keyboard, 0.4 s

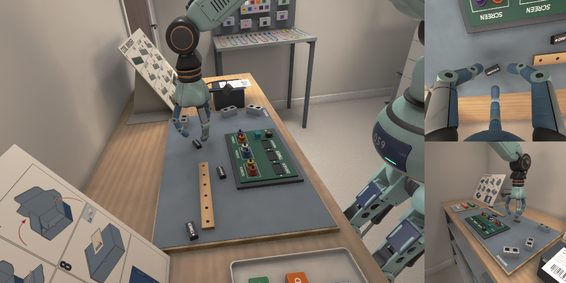R -72 352 631, 1 100 0, -54 1 -84, 50, tips 0 -33 147, 29 16 147, -29 17 147. Base. Camera 417, -5 52 85, 100 9 0

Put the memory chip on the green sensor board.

> a5 f3 w1 e1
